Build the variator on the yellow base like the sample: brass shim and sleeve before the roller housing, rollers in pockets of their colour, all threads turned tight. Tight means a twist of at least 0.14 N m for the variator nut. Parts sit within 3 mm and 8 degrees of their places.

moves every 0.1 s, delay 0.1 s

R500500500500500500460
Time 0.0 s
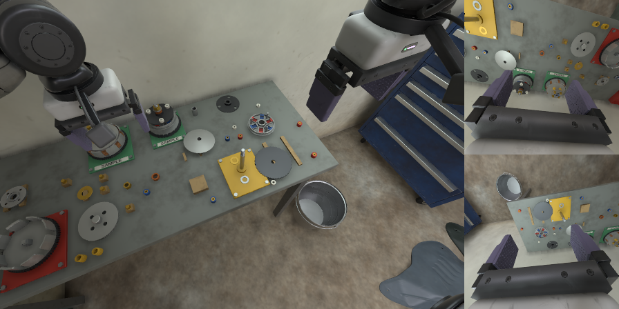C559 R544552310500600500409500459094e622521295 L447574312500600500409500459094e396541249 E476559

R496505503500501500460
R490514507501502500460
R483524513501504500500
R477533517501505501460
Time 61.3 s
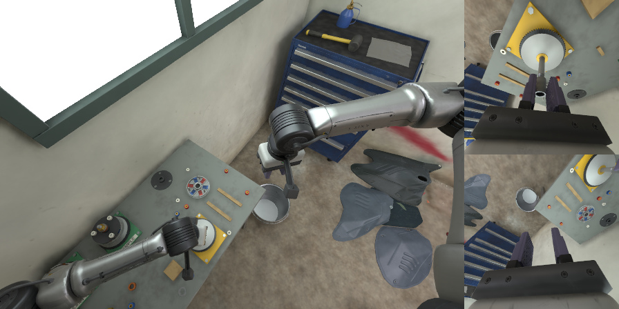C558 R527624313499600500403499474035e608564316 L468677281502598521401500510020e397622232 E476559

L500522500
L500525500
L500527500
L500522500499500500500
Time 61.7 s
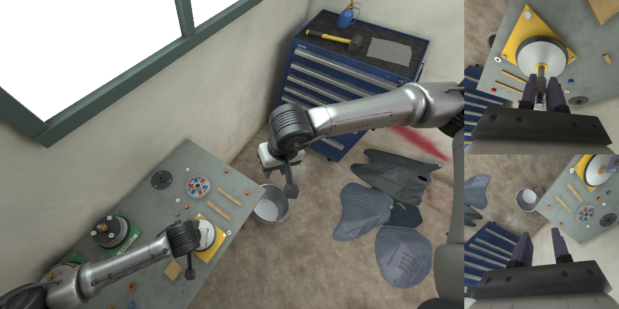C558 R527624313499600500403499474035e608564316 L468687281502598521400500510020e398625231 E476559

L500513500
hold
L500501500
hold
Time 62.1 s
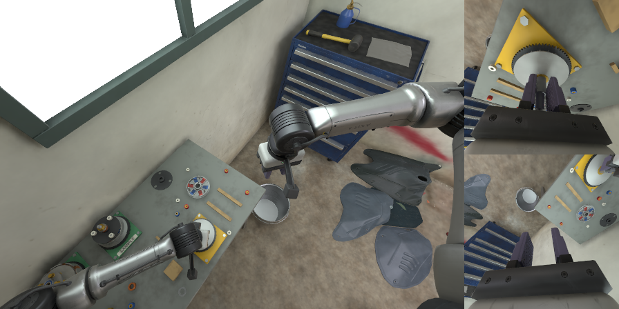C558 R527624313499600500403499474035e608564316 L468694281502598521401500510020e400628230 E476559

hold
L500501500500500500510
L500501500500500500509
hold
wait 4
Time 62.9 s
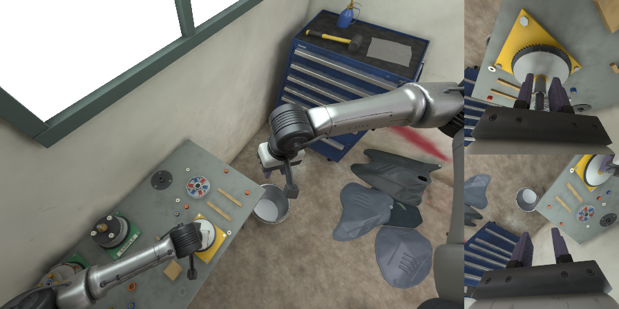C558 R527624313499600500403499474035e608564316 L468694281502598521400500510029e400628230 E476559

hold
L500489500500500500509
L500477501
L499464504499498500500e493484509
L499457507498497500500e493480512
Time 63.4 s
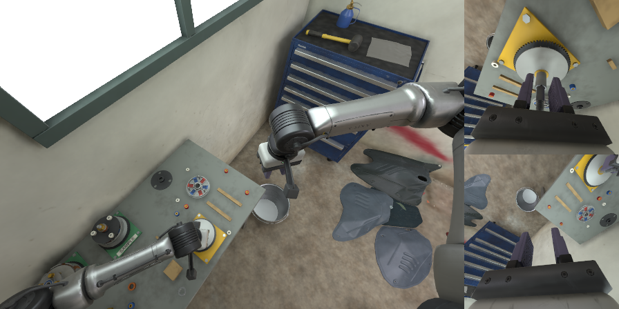C558 R527624313499600500403499474035e608564316 L468689281502598521400500510029e399626230 E476559

L498458516498495500500e497481515
L497465524497492499500e502484518
L496479534496490499500
L495493542495489499500
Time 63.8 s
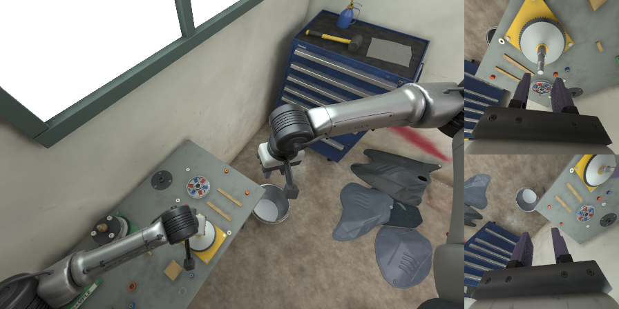C559 R528621314499600500403499475035e609561315 L468668289501598518400501503038e398615238 E476559

L495506546495488499500
L495515545496488500500
L495522543496489500500
L495525542496489499500
